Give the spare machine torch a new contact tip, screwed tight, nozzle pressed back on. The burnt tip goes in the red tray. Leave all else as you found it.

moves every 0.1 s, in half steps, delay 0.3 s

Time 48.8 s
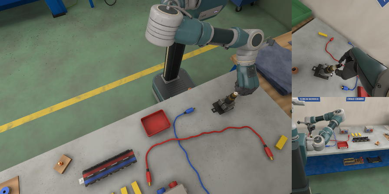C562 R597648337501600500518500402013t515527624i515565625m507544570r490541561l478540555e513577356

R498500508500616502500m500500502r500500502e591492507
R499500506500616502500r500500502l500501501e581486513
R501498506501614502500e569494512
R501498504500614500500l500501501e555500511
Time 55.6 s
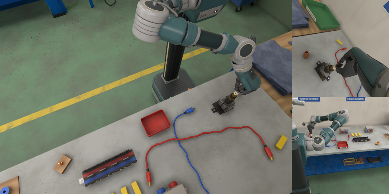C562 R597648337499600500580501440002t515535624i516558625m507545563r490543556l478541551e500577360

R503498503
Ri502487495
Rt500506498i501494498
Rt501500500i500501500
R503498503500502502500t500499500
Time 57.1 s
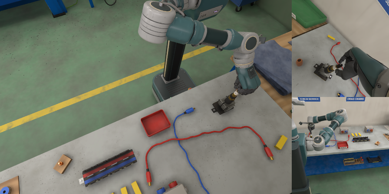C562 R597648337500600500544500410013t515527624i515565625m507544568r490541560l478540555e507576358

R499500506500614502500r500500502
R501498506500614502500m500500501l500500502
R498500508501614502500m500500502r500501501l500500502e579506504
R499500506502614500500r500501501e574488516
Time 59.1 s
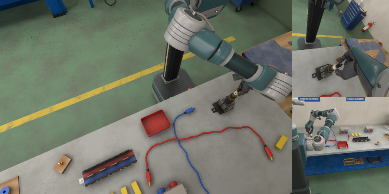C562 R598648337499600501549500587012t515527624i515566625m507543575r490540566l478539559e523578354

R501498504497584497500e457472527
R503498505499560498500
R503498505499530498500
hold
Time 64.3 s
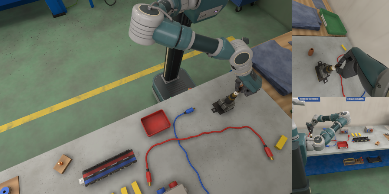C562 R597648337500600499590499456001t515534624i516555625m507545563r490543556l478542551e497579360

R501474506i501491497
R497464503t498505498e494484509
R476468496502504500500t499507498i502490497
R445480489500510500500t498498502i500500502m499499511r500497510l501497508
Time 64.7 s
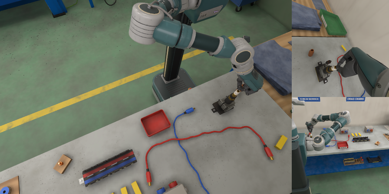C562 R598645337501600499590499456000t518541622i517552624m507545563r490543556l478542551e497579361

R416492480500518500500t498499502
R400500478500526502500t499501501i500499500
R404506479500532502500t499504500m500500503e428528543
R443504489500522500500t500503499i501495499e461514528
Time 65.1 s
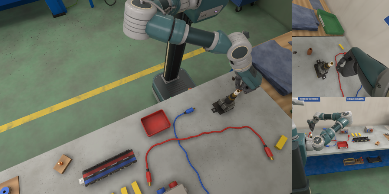C562 R587640335501600499587499450000t516539624i517552626m506543571r490540564l479539557e487579366

Rt500505498i501493498m500500498r500500498l500500499
Rt500503498i500494498m500500497r500500497l500500498
R501500502500500500500r500500498
Rt500501500i500502500r500500499l501500498
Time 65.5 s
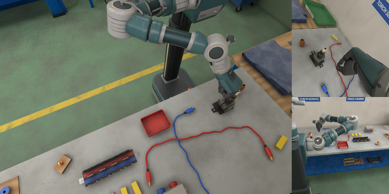C562 R574641331501600500578499437000t515540624i517552626m506543574r490540566l479539559e477583372

R499498504t500487503i499517504l501500499
Rt499467503i497538503m500500502r500500501l501500500
Rt500457500i499547498m500500503r500500502l500500502
Rt501466498
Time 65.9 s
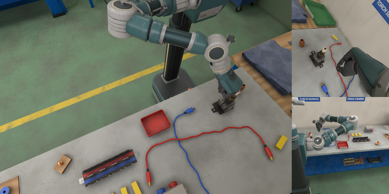C562 R574641331501600500578499437000t515539624i517552625m506543571r490540564l479539557e477583372

Rt501477496r500500502l500500502
Ri500512497
hold
hold
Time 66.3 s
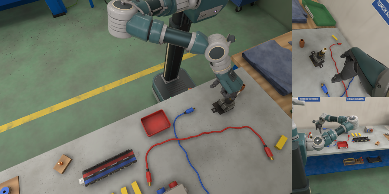C562 R574641331501600500578499437059t515496625i515596627m506543574r490540565l479539558e477583372

hold
hold
hold
hold
R522500528500522500500t500507501i500497501
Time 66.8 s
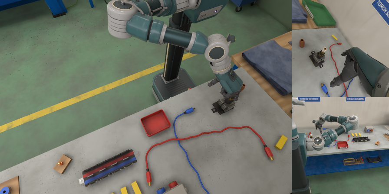C562 R574641331501600500578499437071t515488623i515604624m506543574r490540566l479539559e477583372

R541502551500548502500t500513501i500491501
R555500564498566501500t500515500i500488501e567474458
R555500562498574500500t500512495i500490500e590478449
R552502559499582498500t500511488e621464450
R554500560498592500500t500511484i500494491e656448457
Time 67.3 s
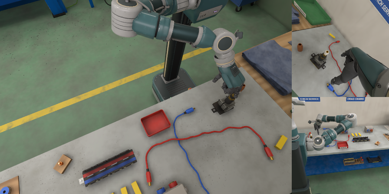C562 R579641338500600500563500422058t516498624i515597626m506543574r490540566l479539559e481579370

R555500564500600500500t500510487i500490484e678450470
R553500564500604500500t501512493i501490483e678464485
R549502561500604500500t501510497i501491489e669464507
R548502559500604500500t501505499i502490496e656462529
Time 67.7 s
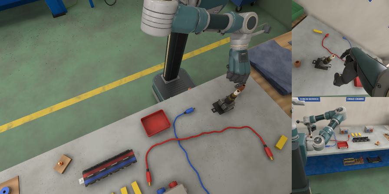C562 R590641350501600499506499400036t516513611i515585622m506543574r490540566l479539559e506572360

R548502559500604500500i501493499e635476536
R549504561502604500500i501495500e616502530
R551512561502604499500i500497500e598522519
R553524562502604499500t500501500e585534514
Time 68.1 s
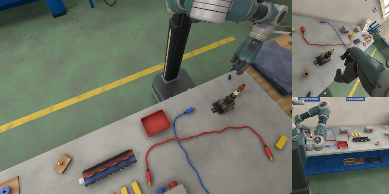C562 R601642362500600499437499423020t517523606i517572607m506543574r490540566l479539559e542563360

R550538559500600498500t500499500i500499500
R545552552500592498500t500503499i500497499m500500499r500500499e547566491
R536564539502576499500t500502500i500500501m501500500r500501500e526586475
R527576527503554497500t500503499i500497499m500500499r500500499e513592472
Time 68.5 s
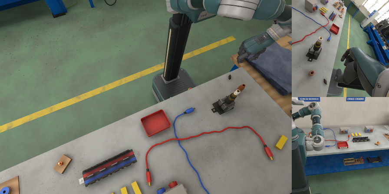C562 R612645375500600499401500486017t517524606i517568607m506543574r490540566l479539559e563566365

R517582516501532496500t500501500i500501500m500500501r500500501e507588477
R512582509500514498500e505594481
R507582506t500500501i500501501e502600484
R505584503500502498500e500598490
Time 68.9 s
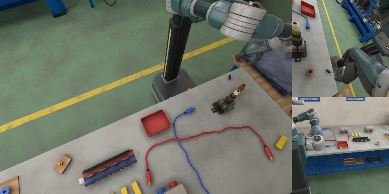C562 R618660382500600500406500533014t517526606i517566607m506543573r490540566l479539559e571581363

R505580503
R505572503r500500499e501580502
R505556503e499572504
R501530502e498542501
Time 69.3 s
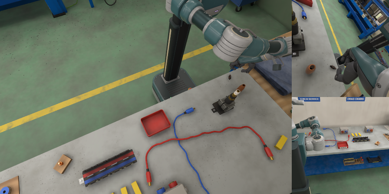C562 R620677382500600500407500537014t517526607i517567608m506543574r490540567l479539559e572601359

R501508502
hold
hold
hold
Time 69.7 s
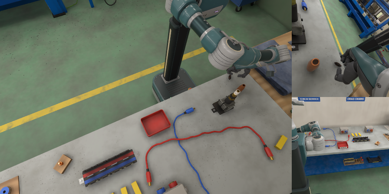C562 R620687382500600500407500537014t517526607i517567608m506543574r490540566l479539559e572614360

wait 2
R491514510500496500500
R483528519500492500500
R483534519
R491530512500496500500
R494528507
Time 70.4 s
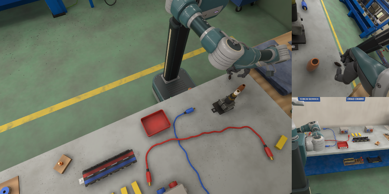C562 R620688383500600500407500536014t517526607i517567608m506543574r490540566l479539559e572615360

R497526505e499530506
R500518502
hold
hold
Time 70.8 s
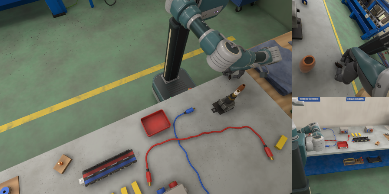C562 R617695386500600500406500533014t517526607i517567608m506543574r490540566l479539559e571618360

Rt501503500i500498501
Rt501505500i500496501
hold
Ri500496501
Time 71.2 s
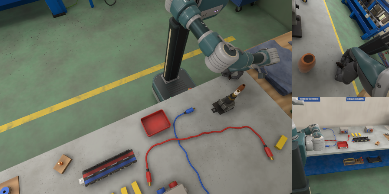C562 R617696386500600500406500533014t517526606i518567607m506543574r490540566l479539559e571621361

R501504502t500502500i500496501
Ri501496501
Rt500502500i501496501
Rt500503500i501496500
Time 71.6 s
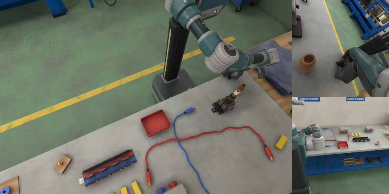C562 R617696386500600500406500533007t518531606i518563607m506543574r490540566l479539559e571621361

Rt500499500i499500500
Rt500501499i500498499m500500498r500500499l500500499
Rt500502499i500497499m500500497r500500497l501500497
Rm500500497
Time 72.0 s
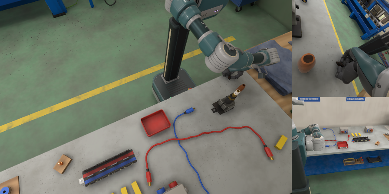C562 R617696386500600500406500533004t518533606i519560607m506543574r490540566l479539559e571621361

Rt500503499m500500497r500500497
Ri500497500m500500497r500500497l500500498
Rm500500497l500500498
Rm500500497r500500497l500500498
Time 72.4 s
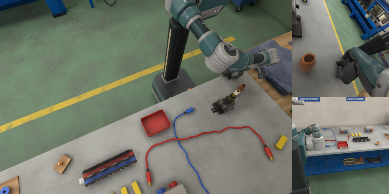C562 R617697386500600500406500533004t518533606i518559607m506543571r490540563l479539557e571621361

hold
Rm500500497r500501498l500501498
hold
hold
R500496502m500501499r500501499l500501499
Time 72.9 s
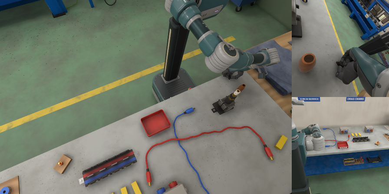C562 R617697386500600500406500533003t517533606i518559607m506543567r490540560l479539554e571621361

R500488502
R501482502t501503499i501496499r500501499
R501478502
R500478502
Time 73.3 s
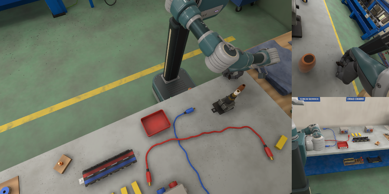C562 R617696386500600500405500533004t517533606i518559608m506544565r490541558l478540552e571621361

R500482502
R500490502
hold
hold
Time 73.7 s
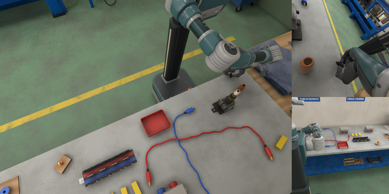C562 R617692386500600500406500533004t518533606i519559608m506544565r490542558l478541552e571619360

hold
hold
hold
R500500500
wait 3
R499472498
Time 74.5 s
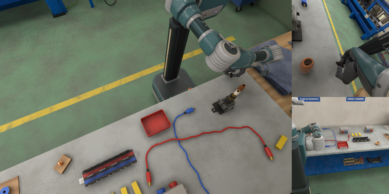C562 R617691386500600500406500533004t518533606i519559608m506544565r490542558l478541552e570618360

R496444493
R494422490e489440487
R492414490e490424489
R489408485
R482410479e477416493
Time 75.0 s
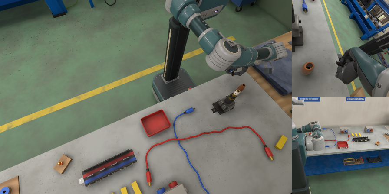C562 R617684384500600500406500533004t518533606i519559608m506544565r490542558l478541552e569615359

R466422471e465420492
R448432461500496502500e449424490
R427452452500490502500e429442485
R414470445500486500500e421444487
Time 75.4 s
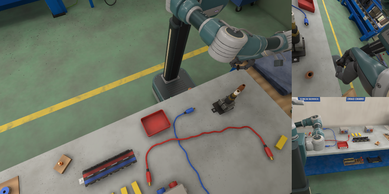C562 R614665380501600500405501533004t518533606i519559608m506544565r490542558l478541552e566599357

R407490443500482502500e421440496
R405500443500478502500e423442502
R405502443500476502500e418468499
R405502443500474502500e408488497
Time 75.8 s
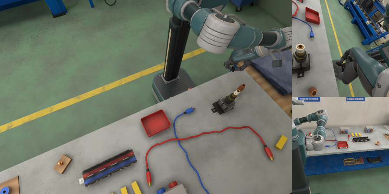C562 R598656369501600500403501525004t518533606i519559608m506544565r490542558l478541552e551584354

R405504443500472502500e403494500
R405504443500472502500e404498504
R405504443500472502500i501496498r500501499e403502510
R405504443500470502500
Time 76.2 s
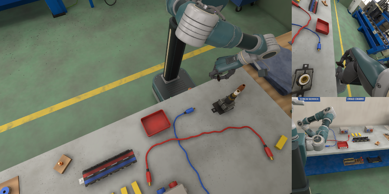C562 R578657357501600500400501507004t518533606i519559608m506544565r490542558l478541552e533577354

R405502443498470501500
R405502443498472501500
R405502443500474502500
R405502441500474502500
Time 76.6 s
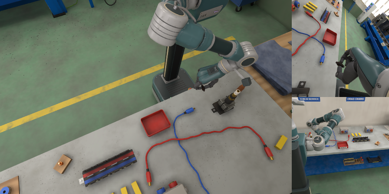C562 R557658345501600501401501486004t518533606i519559608m506544565r490542557l478541552e512577356

R405504441498476501500
R407504441498478501500e411540545
R409510443498482501500e415560546
R410518446498486501500e428568543
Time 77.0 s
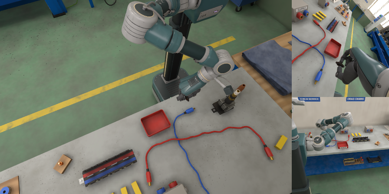C562 R537659332501600501406501467004t518533606i519559608m506544565r490542557l478541552e491580363

R422534455e447556535
R436548464e471542520
R453562474e486536509
R463568481498500500500e490534506
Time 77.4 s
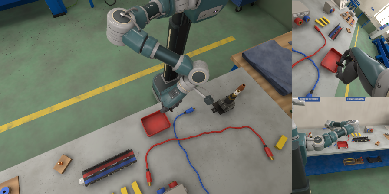C562 R517662320500600501410501456004t518533606i519559608m506544565r490542557l478541552e474591372

R470564487e493530504
R476552490
R486530497
R498512500
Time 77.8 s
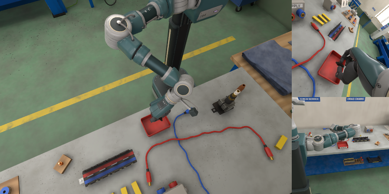C562 R508676315500600501410501456004t518533606i519559608m506544565r490542557l478541552e470598375

hold
hold
hold
hold
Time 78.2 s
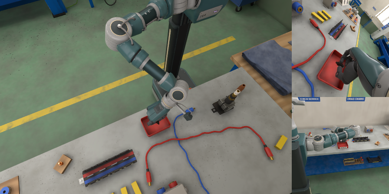C562 R505682314500600500410500456004t518533606i519559608m506544565r490542557l478541552e470601375

hold
R501496504
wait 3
R501518496
R502536490e511518486
R502544490
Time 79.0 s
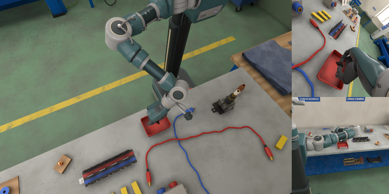C562 R505681314500600500410500456004t518533606i519559608m506544565r490542557l478541552e470601375

R501540494
R500534500
R501530502
R501522502
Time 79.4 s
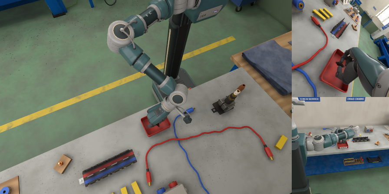C562 R505688312500600501410500456004t518533606i519559608m506544565r490542557l478541552e472604373

R501516502
R500508502
hold
hold
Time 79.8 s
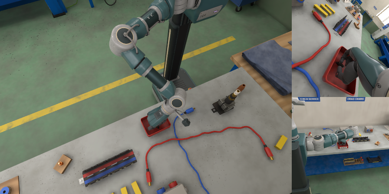C562 R505694312500600500410500456004t518533606i519559608m506544565r490542557l478541552e474606371

Rt500502500i500498499
R501500502t500500501i500499500
Rt500499500i500501500
Rt500498500i500502500
Rt500497500i500503500
Rt500497500i500503500
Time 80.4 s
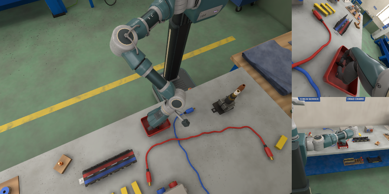C562 R505695312500600500410500456004t518533607i519559608m506544565r490542557l478541552e474606371

Rt500492501i499509500m500499504r500499502l500499502
Rt499491501i498510500m500500506r500500504l500499504
Rt499492501i498510500m500500506r500499504l500499503
Rt499495500i498506500m500500505r500497504l501498503
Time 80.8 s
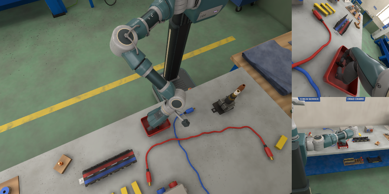C562 R505695312500600500410500456009t518530606i519562607m506544565r490542557l478541552e474606370

Rt499500500i499501500m500500504r500498506l501499504
Rt500503499i500497500r500499504
Rt500505499i501495499m500500498r500501499l500501500
Rr500500497l501500497
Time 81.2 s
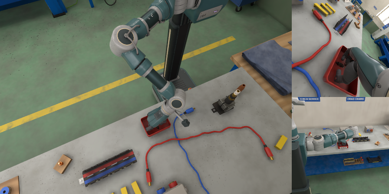C562 R505695312500600500410500456022t517522607i517572607m506544572r490540562l479539556e474606370

R501482502i500497500m500500497l501500497
R501456502t500502500m500500497r500500497l501501498
R500432502t500502500i500498500m500500497r500500497l500501498
R499422504500496500500t500498501i500502501m500500504r500500502l500500502
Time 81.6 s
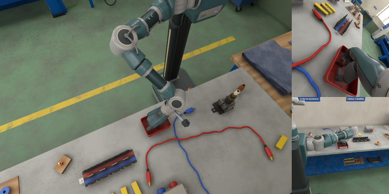C562 R505695312500600500410500456014t517526606i518567606m506544571r491540562l479539556e474606371

R501418502500484500500l500499503
R501416502500464500500m500500505
R500416502500448500500r500500502l500500502
R500416502500436500500
